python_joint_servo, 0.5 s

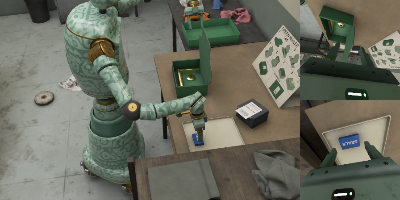R joints 44 55 -37 82 95 -106 41, 502 -444 62, 7 1 -100, -10 99 0, 86. L joints 86 50 -73 73 144 -92 -38, 577 250 251, 8 -65 -76, 100 9 2, 60. Torso joints 336. Base. Camera 311 -1563 1282, -2 75 -66, 100 -3 -6
right.servo_j([0.776, 0.955, -0.645, 1.425, 1.664, -1.855, 0.713])
right.gripper.move(0.086)
left.servo_j([1.503, 0.870, -1.269, 1.273, 2.514, -1.609, -0.666])
left.gripper.move(0.060)
torso.move(0.336)
base.move(0.000, 0.000, 0.000)

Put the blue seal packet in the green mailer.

right.servo_j([0.727, 0.902, -0.647, 1.341, 1.562, -1.739, 0.619])
